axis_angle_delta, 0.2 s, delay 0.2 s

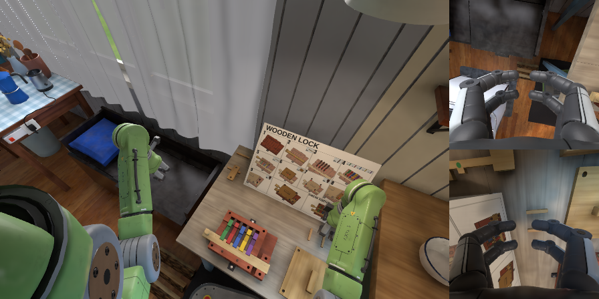R 443 -287 885, 0 1 -100, -95 32 0, 22, tips 18 -19 131, 18 19 131, -18 19 130, -18 -19 130. L 454 380 982, 16 7 -99, -11 -99 -9, 15, tips 18 15 131, 18 -16 130, -18 -16 131, -18 16 131. Base. Camera 106 18 1656, 61 15 -78, 24 -97 0

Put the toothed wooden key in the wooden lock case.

right position: -1.3 -10.9 -0.1; rotation: -0.02 -0.01 1.00 35.8; gripper: 2.3; thumb: 0.0 0.1 -0.1; index: 0.0 0.0 0.0; middle: 0.0 0.0 0.0; ring: 0.0 0.0 0.0
left position: 0.0 0.0 0.0; gripper: 1.5; thumb: 0.0 0.0 0.0; index: 0.0 0.0 0.0; middle: 0.0 0.0 0.0; ring: 0.0 0.0 0.0
base: 0.0 0.0 0.0
